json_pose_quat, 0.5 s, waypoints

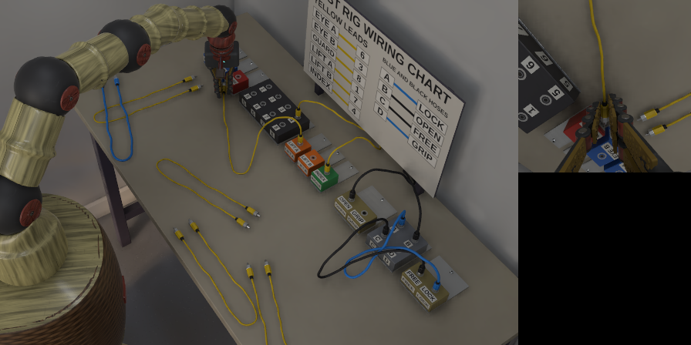R 520 624 39, 2 14 -99, -99 15 0, 13. Base. Camera 354 -866 1502, 11 62 -78, 99 -17 1
{"arm": {"position": [0.520, 0.624, 0.039], "rotation": [0.052, -0.649, 0.758, 0.046], "gripper": 0.013}, "base": [0.000, 0.000, 0.000]}

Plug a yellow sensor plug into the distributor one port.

{"arm": {"position": [0.534, 0.622, 0.097], "rotation": [0.024, -0.757, 0.637, -0.142], "gripper": 0.000}}
